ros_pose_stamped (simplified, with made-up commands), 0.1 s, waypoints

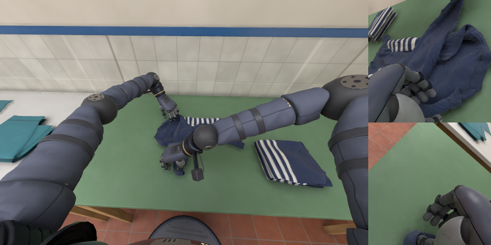R 339 79 38, 0 0 -100, -2 100 0, 23, tips 15 28 124, 21 66 125, 4 66 125, -12 66 122, -27 68 110. L 621 163 34, 0 0 -100, 56 83 0, 29, tips 15 -25 124, 21 -69 126, 4 -69 125, -13 -70 122, -27 -71 109. Head 7 46. Camera 130 10 520, 69 8 -72, 12 -99 0
right_pose: {position: {x: 0.3392, y: 0.0785, z: 0.0380}, orientation: {x: -0.008, y: 1.000, z: 0.001, w: 0.000}}
right_gripper: {position: 0.0230}
right_thumb: {thumb_x: 0.0152, thumb_y: 0.0278, thumb_z: 0.1241}
right_index: {index_x: 0.0208, index_y: 0.0657, index_z: 0.1248}
right_middle: {middle_x: 0.0040, middle_y: 0.0658, middle_z: 0.1249}
right_ring: {ring_x: -0.0124, ring_y: 0.0657, ring_z: 0.1218}
right_little: {little_x: -0.0275, little_y: 0.0683, little_z: 0.1095}
left_pose: {position: {x: 0.6211, y: 0.1626, z: 0.0336}, orientation: {x: 0.292, y: 0.956, z: 0.000, w: 0.002}}
left_gripper: {position: 0.0288}
left_thumb: {thumb_x: 0.0148, thumb_y: -0.0251, thumb_z: 0.1241}
left_index: {index_x: 0.0211, index_y: -0.0686, index_z: 0.1255}
left_middle: {middle_x: 0.0036, middle_y: -0.0693, middle_z: 0.1252}
left_ring: {ring_x: -0.0126, ring_y: -0.0698, ring_z: 0.1221}
left_little: {little_x: -0.0271, little_y: -0.0709, little_z: 0.1087}
head: {pan: 0.122, tilt: 0.798}

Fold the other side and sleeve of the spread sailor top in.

right_pose: {position: {x: 0.3388, y: 0.0785, z: 0.0270}, orientation: {x: -0.012, y: 1.000, z: 0.001, w: -0.002}}
right_gripper: {position: 0.0236}
right_thumb: {thumb_x: 0.0153, thumb_y: 0.0277, thumb_z: 0.1239}
right_middle: {middle_x: 0.0038, middle_y: 0.0665, middle_z: 0.1249}
right_ring: {ring_x: -0.0125, ring_y: 0.0649, ring_z: 0.1220}
right_little: {little_x: -0.0274, little_y: 0.0684, little_z: 0.1095}
left_pose: {position: {x: 0.6203, y: 0.1619, z: 0.0258}, orientation: {x: 0.290, y: 0.957, z: -0.001, w: -0.002}}
left_gripper: {position: 0.0282}
left_thumb: {thumb_x: 0.0149, thumb_y: -0.0252, thumb_z: 0.1241}
left_middle: {middle_x: 0.0037, middle_y: -0.0693, middle_z: 0.1251}
left_little: {little_x: -0.0271, little_y: -0.0711, little_z: 0.1087}
head: {pan: 0.122, tilt: 0.789}
